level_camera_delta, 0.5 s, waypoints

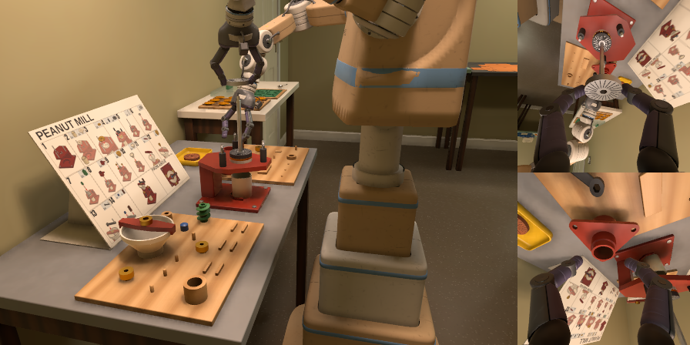R -88 352 1202, -29 91 -30, 72 0 -69, 64, tips 0 -40 146, 0 40 146. L -55 142 973, -9 90 42, -98 1 -21, 50, tips 0 33 145, 0 -34 146. Base. Camera 478, -1 37 93, 100 2 0

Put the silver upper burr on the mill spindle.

R500500500500500500501t500500500i500500500 L500520523501497501485t500472491i500541484 B500500500
